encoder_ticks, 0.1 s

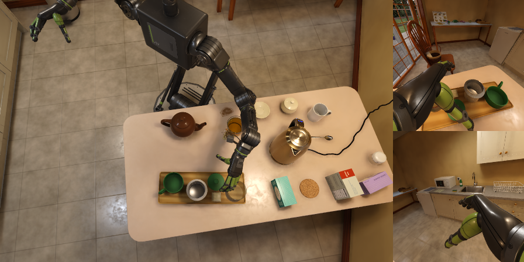R joints 14 118 21 133 72 -54 118, 435 -269 541, 65 41 -63, 70 -64 31, 96, tips 15 -12 123, 21 106 124, 4 106 125, -13 107 122, -28 104 102. L joints -7 42 47 100 63 -71 27, 420 550 216, 46 -45 -76, -76 -65 -7, 96, tips 15 31 111, 21 -124 112, 4 -125 113, -13 -126 109, -29 -121 88. Torso joints 420. Base. Camera 651 603 1335, -28 -21 -94, -59 81 -1
2208,3393,2289,3560,2862,1430,3394,96,15,-12,123,21,106,124,4,106,125,-13,107,122,-28,104,102,1970,2529,2584,3191,2767,1236,2360,96,15,31,111,21,-124,112,4,-125,113,-13,-126,109,-29,-121,88,420,0,0,2048

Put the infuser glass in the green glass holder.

2208,3393,2289,3560,2862,1430,3394,96,15,-12,123,21,106,124,4,106,125,-13,107,122,-28,104,102,1980,2549,2585,3099,2747,1262,2332,96,15,32,112,21,-125,112,4,-125,113,-13,-125,109,-29,-121,88,420,0,0,2048
